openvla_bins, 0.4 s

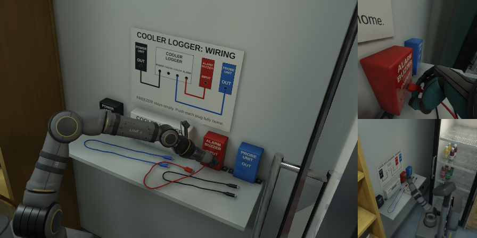R 110 155 1139, 28 40 87, 84 34 -43, 6, tips 13 26 90, 15 51 92, 5 38 53. Base. Camera 746, 7 -86 -51

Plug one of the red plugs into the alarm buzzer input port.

129 127 130 129 131 131 0 128 128 128 128 128 128 128 128 128 128 128 128
